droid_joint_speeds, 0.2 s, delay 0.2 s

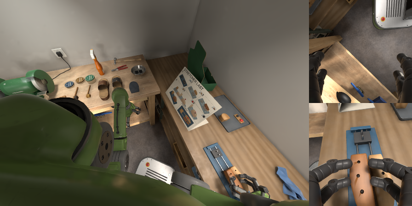R joints 88 -47 77 62 104 -151 39, 240 -392 894, 59 41 -69, 57 -82 0, 24, tips 18 -20 131, 18 20 131, -18 24 132, -18 -25 132. L joints 24 -40 64 92 68 -152 36, 350 299 920, 5 -6 -100, -99 9 -5, 126, tips 18 74 147, 18 -74 147, -18 -74 147, -18 74 147. Torso joints 754. Base. Camera 97 26 1589, 52 21 -83, 37 -93 0

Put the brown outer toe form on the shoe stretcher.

[0.01, 0.06, -0.08, -0.01, -0.05, 0.05, -0.07, 0.81, 0.000, 0.000, 0.000, 0.000, 0.000, 0.000, 0.000, 0.000, 0.000, 0.000, 0.000, 0.000, 0.00, 0.00, 0.00, 0.00, 0.00, 0.00, 0.00, 0.00, 0.000, 0.000, 0.000, 0.000, 0.000, 0.000, 0.000, 0.000, 0.000, 0.000, 0.000, 0.000, 0.000, 0.000, 0.000, 0.00]
